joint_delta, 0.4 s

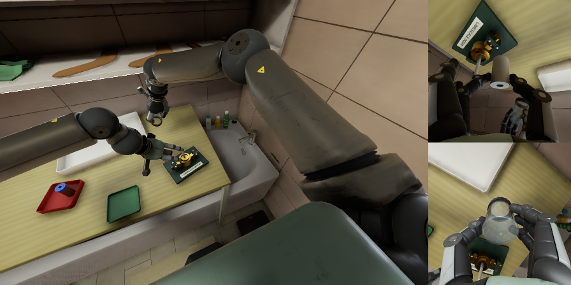R joints 111 1 -129 60 -41 19 -152, 765 18 219, 41 22 -89, 66 -74 12, 47, tips 0 -32 145, 23 26 145, 0 33 146, -23 24 145. L joints 88 31 -88 113 -71 -24 47, 564 32 172, 43 -25 -87, 49 87 -1, 27, tips 0 24 145, 23 -78 145, 0 -20 146, -23 -78 145. Torso joints 780. Base. Camera 130 -29 665, 62 -26 -75, -38 -92 0

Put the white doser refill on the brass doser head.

R501501500501500500500485t500515497i500495499m500485496r500498499 L518406520400511555406485t500490497i500500500m500514495r500500500 B500500500
